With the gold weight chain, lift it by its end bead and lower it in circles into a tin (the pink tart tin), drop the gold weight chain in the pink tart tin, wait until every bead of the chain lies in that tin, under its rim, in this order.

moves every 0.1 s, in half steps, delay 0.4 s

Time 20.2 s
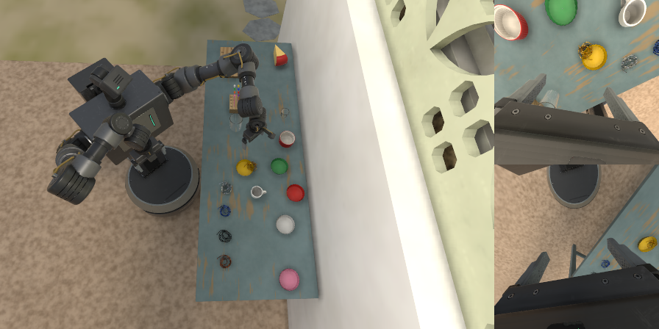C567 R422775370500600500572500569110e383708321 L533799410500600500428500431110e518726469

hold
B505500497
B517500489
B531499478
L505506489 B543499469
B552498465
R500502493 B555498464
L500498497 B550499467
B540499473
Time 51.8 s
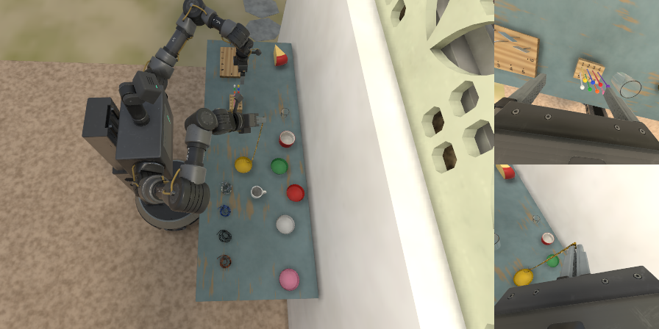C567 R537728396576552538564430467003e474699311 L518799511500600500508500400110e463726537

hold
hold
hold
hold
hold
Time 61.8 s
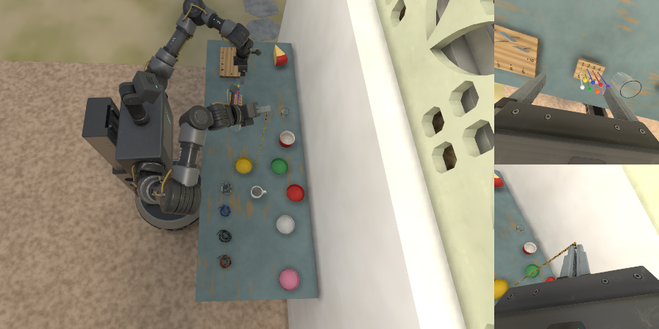C567 R538708396583536542549417473003e468697309 L518799511500600500508500400110e463726537

hold
hold
hold
hold
hold
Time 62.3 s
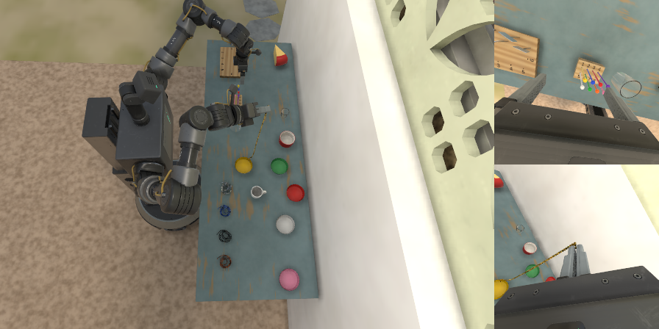C567 R538708396583536542549417473003e468697309 L518799511500600500508500400110e463726537

hold
hold
hold
hold
hold
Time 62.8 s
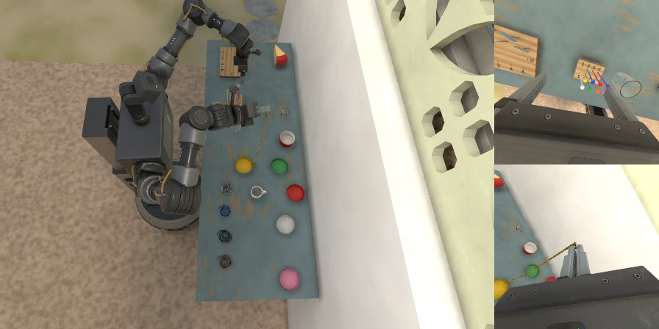C567 R538708396583536542549417473003e468697309 L518799511500600500508500400110e463726537

hold
hold
hold
hold
hold
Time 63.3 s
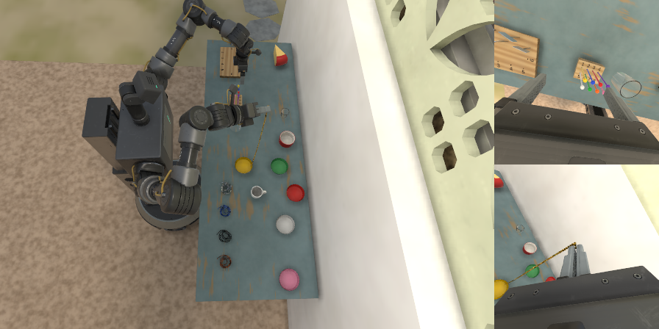C567 R538708396583536542549417473003e468697309 L518799511500600500508500400110e463726537

hold
hold
hold
hold
hold
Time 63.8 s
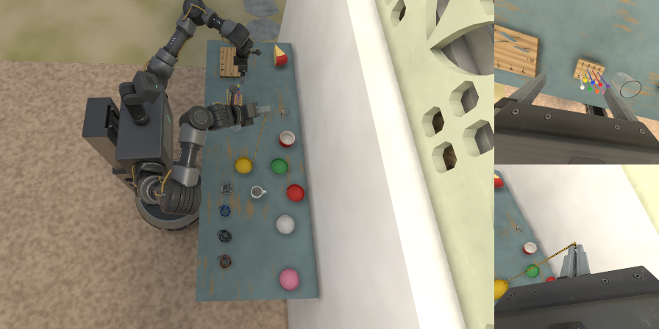C567 R538708396583536542549417473003e468697309 L518799511500600500508500400110e463726537

hold
hold
hold
hold
hold
